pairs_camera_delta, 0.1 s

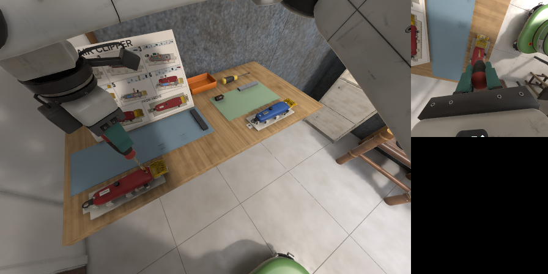R -179 5 287, 0 58 81, 82 46 -33, 29. Base. Head -28 54. Camera 1304, 0 -58 -81

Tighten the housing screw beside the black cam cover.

position x=+2 y=+2 z=+1 rotation rx=+0.0 ry=+17.4 rz=+24.4 grip=-10 | base forward=+0 left=+0 turn_left=+0.0
